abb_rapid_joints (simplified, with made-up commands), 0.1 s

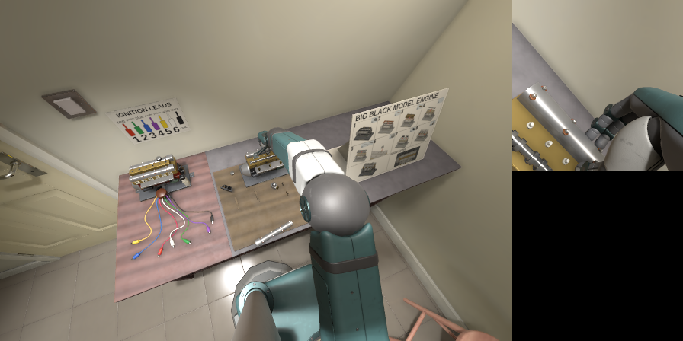R joints -80 51 77 14 -14, 172 695 1043, 15 1 -99, -2 100 0, 25, tips 15 26 124, 24 66 125, 7 66 125. Torso joints 774. Base. Head 71 60. Camera -38 236 1709, 17 47 -87, 94 -33 0
MoveAbsJ [-80.3,51.1,77.2,13.7,-13.8], v10, fine, tool0;
g_MoveTo 25.5;
Set_thumb [15.1,25.9,124.1];
Set_index [23.8,66.2,125.4];
Set_middle [6.7,66.4,125.3];
Set_torso [773.6];
Set_base [0.0,0.0,0.0];
Set_head [70.5,59.9];

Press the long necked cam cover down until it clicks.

MoveAbsJ [-80.3,50.6,77.5,13.9,-13.7], v20, fine, tool0;
g_MoveTo 26.3;
Set_thumb [15.3,25.7,124.2];
Set_index [23.8,67.2,125.4];
Set_middle [6.7,67.7,125.3];
Set_base [-0.1,0.0,0.0];
Set_head [70.4,59.9];
